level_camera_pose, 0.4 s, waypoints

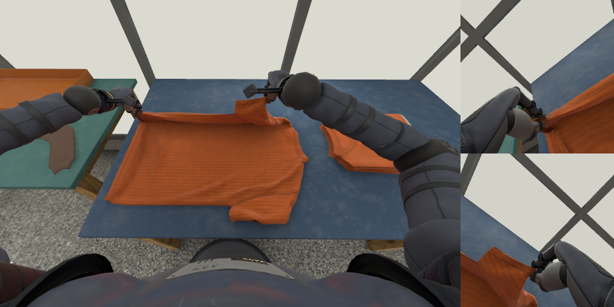R 131 341 468, 0 92 39, 0 -39 92, 0, tips 14 38 124, 25 49 125, 6 50 125, -10 43 56, -22 42 51. L -361 423 503, 0 96 27, -1 27 -96, 0, tips 14 -34 125, 23 -48 125, 7 -49 126, -10 -43 56, -22 -42 51. Base. Head 0 55. Camera 1315, 0 82 57, 100 0 0
R533585367500592539500461592000t500500500i500500500m500500500r500500500l500500500 L410606376500596527499527404000t500500500i500500500m500500500r500500500l500500500 B500500500 E500500

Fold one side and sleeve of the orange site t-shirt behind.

R533593353500591541500459591000t505535482i493484492m498484490l501499500 L410609369501595533500533405000t505465483i495516492m497517490l501501500
